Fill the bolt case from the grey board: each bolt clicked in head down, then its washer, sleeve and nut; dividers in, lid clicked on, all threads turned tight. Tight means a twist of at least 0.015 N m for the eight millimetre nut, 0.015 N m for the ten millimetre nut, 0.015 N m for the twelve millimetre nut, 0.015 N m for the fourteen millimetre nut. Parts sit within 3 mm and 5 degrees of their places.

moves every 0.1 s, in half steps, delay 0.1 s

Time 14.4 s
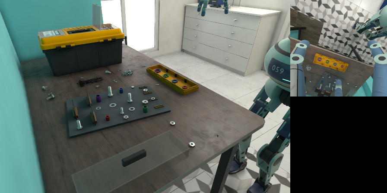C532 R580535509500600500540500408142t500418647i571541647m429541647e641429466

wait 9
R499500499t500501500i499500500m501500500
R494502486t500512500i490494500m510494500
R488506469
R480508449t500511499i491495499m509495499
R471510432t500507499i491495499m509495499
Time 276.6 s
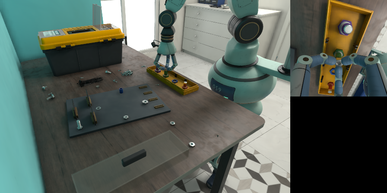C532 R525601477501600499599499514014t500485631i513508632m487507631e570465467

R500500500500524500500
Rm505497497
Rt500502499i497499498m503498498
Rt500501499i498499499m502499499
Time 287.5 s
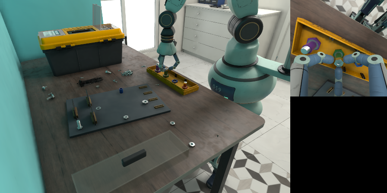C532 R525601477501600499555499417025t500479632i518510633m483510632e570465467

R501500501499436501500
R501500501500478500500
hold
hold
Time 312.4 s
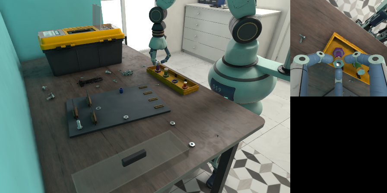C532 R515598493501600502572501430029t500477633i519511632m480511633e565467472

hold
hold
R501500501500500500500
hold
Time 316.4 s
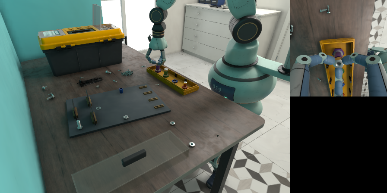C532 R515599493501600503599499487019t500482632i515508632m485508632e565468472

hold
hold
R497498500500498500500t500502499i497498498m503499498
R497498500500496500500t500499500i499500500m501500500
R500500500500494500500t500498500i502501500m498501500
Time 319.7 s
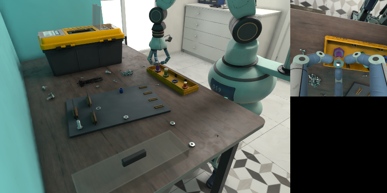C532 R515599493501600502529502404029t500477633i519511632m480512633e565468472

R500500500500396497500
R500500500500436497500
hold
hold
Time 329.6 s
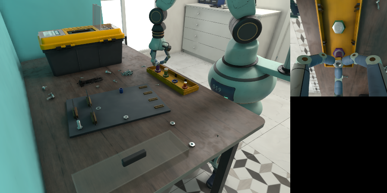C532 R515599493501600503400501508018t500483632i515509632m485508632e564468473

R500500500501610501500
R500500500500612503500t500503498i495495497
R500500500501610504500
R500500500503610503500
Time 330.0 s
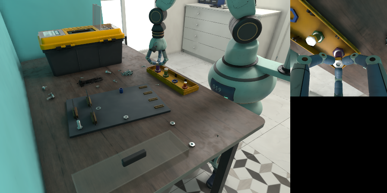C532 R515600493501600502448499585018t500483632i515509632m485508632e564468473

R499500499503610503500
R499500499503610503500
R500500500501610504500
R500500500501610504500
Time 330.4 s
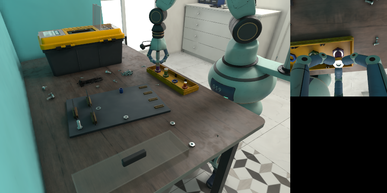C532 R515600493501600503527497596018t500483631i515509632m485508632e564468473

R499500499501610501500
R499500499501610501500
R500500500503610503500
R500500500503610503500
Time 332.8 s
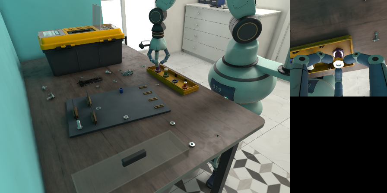C532 R515600493501600502498498600029t500477633i519511632m480511633e564468473

R500500500499390499500
R500500500499390499500
R500500500499390496500
R500500500499390496500
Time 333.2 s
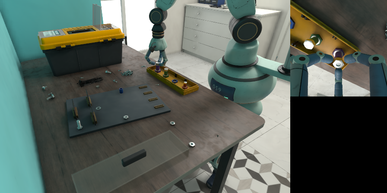C532 R515600493501600502425499567029t500477633i520511632m480511633e564468473

R500500500497388497500
R500500500497390497500
R500500500499390499500
R500500500499390499500
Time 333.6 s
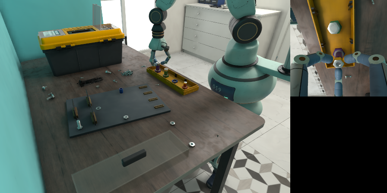C532 R515600493501600502401502490029t500477633i520511632m480511633e564468473

R500500500500390497500
R500500500499390496500
R500500500499388496500
R500500500499390499500
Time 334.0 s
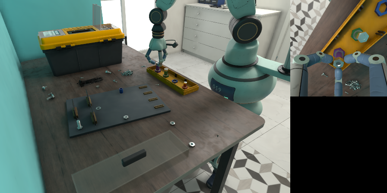C532 R515600493502600502441503420029t500477633i520511632m480511633e564468473

R500500500499390499500
R500500500499388496500
R500500500499388496500
R500500500497390497500
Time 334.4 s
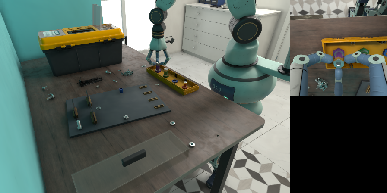C532 R515600493501600503510502400029t500477633i520511632m480511633e564468473

R500500500499390499500
R500500500499398499500
R500500500499436499500
hold
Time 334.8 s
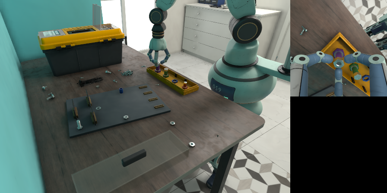C532 R515600493501600502579501438029t500477633i520511632m480511633e564468473

hold
hold
R500500500500502500500t500505500i496498500m505498500
R500500500500504500500
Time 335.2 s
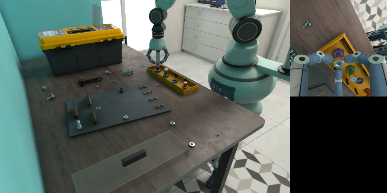C532 R515600493501600502584500446028t500478633i519511632m481511633e564468473

R500500500500504500500t500505500i496498500m505497500
R500500500500512500500t500499500i499500500m501499500
R500500500501550501500t500501498i497499498m503498497
R500500500501588501500t500503497i494497496m506497495
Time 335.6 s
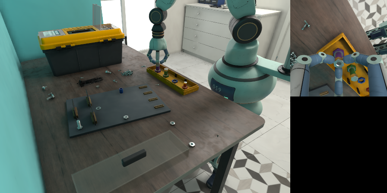C532 R515600493501600502573501431022t500481633i517510633m484509633e564468473

R500500500501606501500t500505497i493496496m507496495
R500500500503610503500
R500500500503610503500t500504498i494497497m506496497
R500500500501610504500
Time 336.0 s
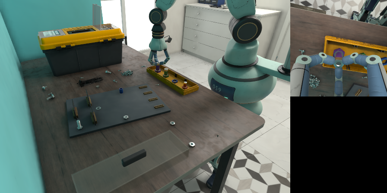C532 R515600493501600503512503401018t500482631i515508631m486508631e564468473

R500500500500612503500
R500500500501612501500
R500500500501610501500
R500500500503610503500
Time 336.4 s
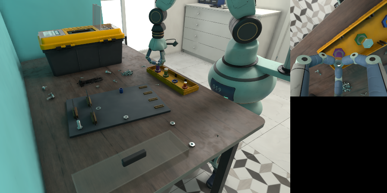C532 R515600493501600502427503432018t500482632i515508631m486508632e564468473

R500500500503612503500
R500500500503610503500
R500500500501610504500
R500500500501610504500
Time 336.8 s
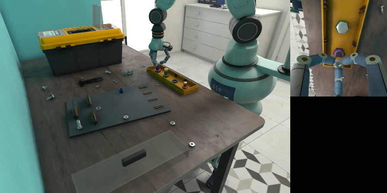C532 R515600493501600503400501498018t500482632i515508631m486508632e564468473

R500500500500610503500
R501500499501610501500
R500500500501610501500
R500500500503610503500
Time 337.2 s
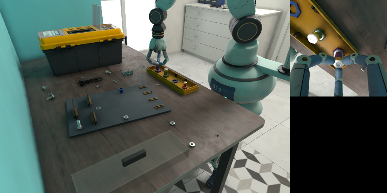C532 R515600493501600502439499579018t500483631i515509631m486508632e564468473

R500500500503612503500
R499500499503610503500
R499500499501610504500
R500500500501610504500
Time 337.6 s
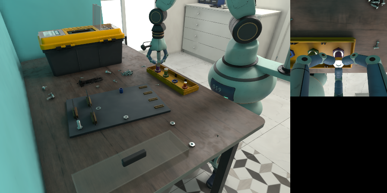C532 R515600493501600502517498598018t500483631i514509631m486508632e564468473

R500500500503612503500
R499500499501610501500
R500500500501610501500
R500500500503612503500
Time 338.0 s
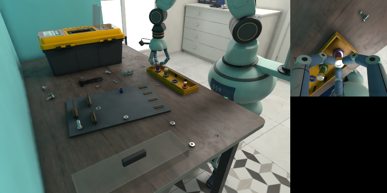C532 R515600493501600502578498562018t500483631i515509631m486508632e564468473

R500500500503612503500
R500500500503604503500
R500500500501564501500
R500500500500522500500t500503499m507496495
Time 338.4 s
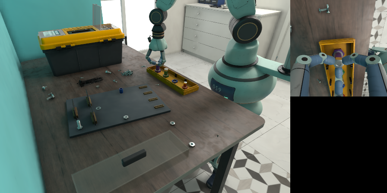C532 R515600493501600503599499487018t500483631i515509632m486508632e564468473

hold
hold
R499500501500496500500t500503499i496498498m505497497
Rt500501499i499499499m502499499
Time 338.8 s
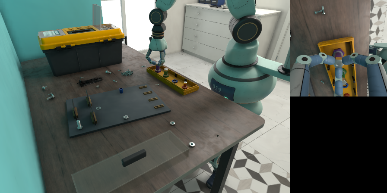C532 R515600493501600502599499486018t500483632i515508632m486508632e564468473

R500500500500496500500t500499500i501501500m499500500
R500500500500488500500t500496500i503502500m497501500
R500500500499450499500t500496500i503502500m497502500
R500500500499412499500
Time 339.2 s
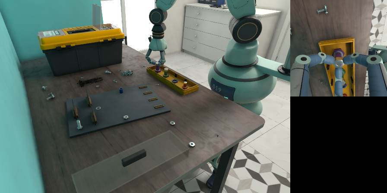C532 R515600493501600502600499496022t500480632i517510632m484509632e564468473

R500500500499394499500m498502500
R500500500497390497500
R500500500499388496500
R499500501497390497500i501500500m499500500
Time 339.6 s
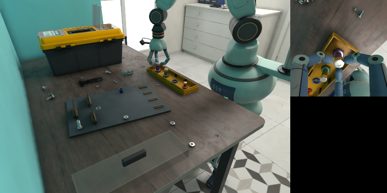C532 R515600493501600502566497575027t500478632i518511632m482511632e564468473

R500500500497390497500t500499501
R500500500499388499500
R500500500499390499500
R500500500497390497500
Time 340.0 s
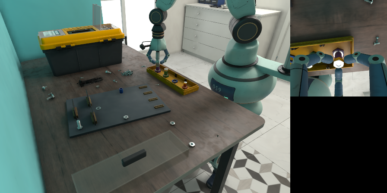C532 R515600493501600502499498600028t500477632i519511632m481511632e564468473

R500500500499390496500
R500500500500390497500
R500500500497388497500
R500500500497390497500
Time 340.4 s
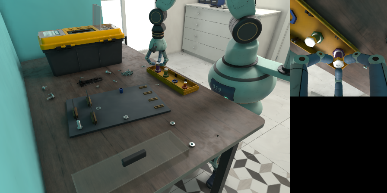C532 R515600493501600502419500559029t500477632i519511632m481511632e564468473

R500500500497390497500
R500500500499388499500
R500500500499390499500
R500500500499390496500
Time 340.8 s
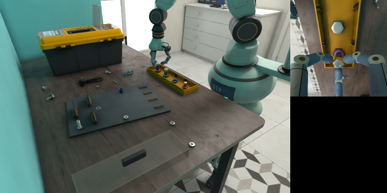C532 R515600493501600502402501480029t500477632i519511632m481511632e564468473

R500500500499388496500
R500500500499390499500
R500500500499390499500
R500500500499388496500
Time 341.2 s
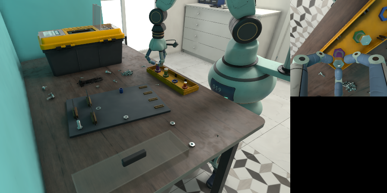C532 R515600493501600502440502420029t500477632i519511632m481511632e564468473

R500500500499390496500
R500500500499390499500
R500500500499388499500
R500500500497390497500
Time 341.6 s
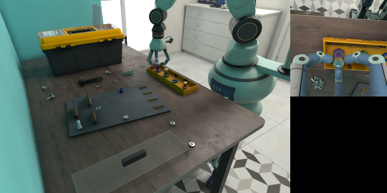C532 R515600493501600503529502404029t500477632i519511632m481511632e564468473

R500500500499390496500
R500500500499398499500
R500500500499436499500
R500500500500476500500
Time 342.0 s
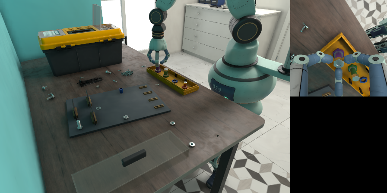C532 R515600493501600502582500443029t500477632i519511632m481511632e564468473

hold
hold
R500500500500504500500t500505500i496498500m504498500
hold
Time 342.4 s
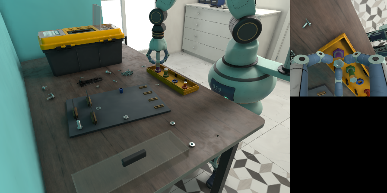C532 R515600493501600502584501446027t500478632i519511632m482511632e564468473

R500500500500504500500t500505500
R500500500500512500500t500501500i501501500
R500500500501550501500t500500499i498499499m502499499
R500500500501590501500t500502498i495497497m505497497
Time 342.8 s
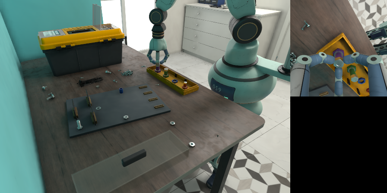C532 R515600493501600503573501432022t500481633i517510632m484509632e564468473

R500500500501606501500t500504497i493496496m506496496
R500500500503608503500
R500500500501612504500
R500500500501612504500
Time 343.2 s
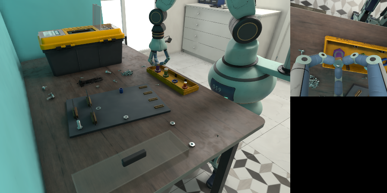C532 R515600493501600503501503400019t500482632i515509631m485508632e564468473

R500500500501610501500
R500500500501610501500
R500498500501610504500i496497498
R500498500501610504500
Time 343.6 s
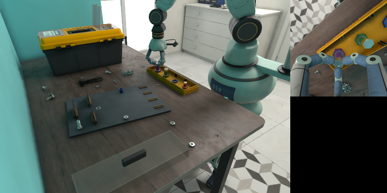C532 R515600493501600502434503425019t500482632i515509631m485508632e563468473

R500500500501610501500
R500500500501612501500
R500500500503610503500
R500500500501610504500
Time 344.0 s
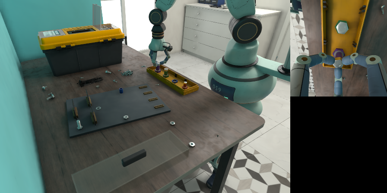C532 R515600493501600503400501509019t500482632i515509631m485508632e563468473

R500500500501610504500
R500500500501610501500
R501500499501610501500
R500500500501610504500i497496497m506498496
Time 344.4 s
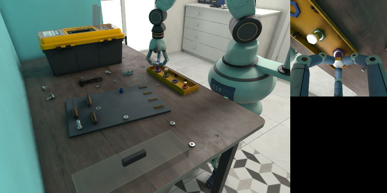C532 R515600493502600502440499580019t500482631i515509631m485508632e563469473

R500500500501610504500
R500498500503612503500
R500500500501610501500
R499500499503610503500t500503499i496498498m503496497
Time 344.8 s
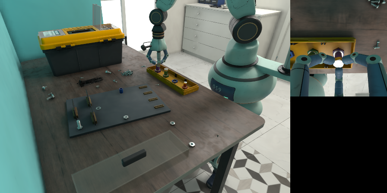C532 R515600493501600502517498598020t500482632i517507632m486510631e563468473

R499500499503612503500i495498498m503495497
R500500500503606503500t500504498i493500497m503493496
R500500500501580501500m504491496
R500500500501552501500m504495497
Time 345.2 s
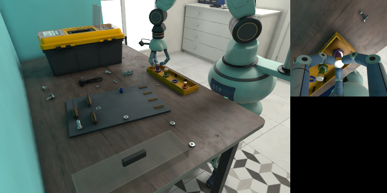C532 R515600493501600503576497565018t500483631i516507631m485508631e563468473

R500500500501540501500t500502499i496500498m503496498
R500500500500538500500t500501499i497500499
R500500500500496500500t500502499i496500499
hold
